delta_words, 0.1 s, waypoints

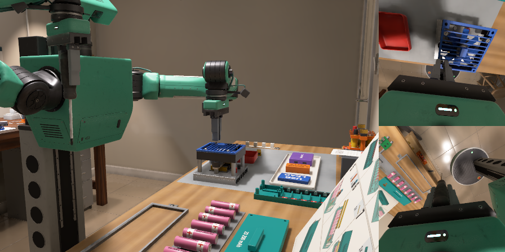R -259 5 710, -1 100 0, -71 -1 70, 29. L 87 195 1034, 0 100 -1, -43 -1 -90, 8. Base. Camera 309, 0 15 99, 100 1 0

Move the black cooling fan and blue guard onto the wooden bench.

R down 1 tipaway 0 close 29 L right 10 up 10 near 5 cw 11 open 1 B500500500
